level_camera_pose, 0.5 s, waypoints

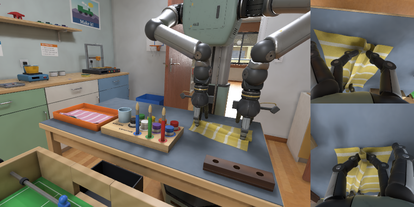R 207 298 708, 2 100 1, 47 -2 88, 1, tips 0 -10 146, 23 77 145, 0 8 148, -23 87 141. L 352 292 581, 1 100 2, -45 2 -89, 17, tips 0 18 145, 23 -102 129, 0 -16 147, -23 -103 129. Base. Camera 318, 1 29 96, 100 -2 0
R552574427502600501547498588001t500500500i500500500m500500500r500500500 L588573395501600502455502411017t500500500i500500500m500500500r500500500 B500500500

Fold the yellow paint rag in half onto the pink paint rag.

R552575427502600501547498588000t500518491m500472484 L588575395501600502455502411017t500501500
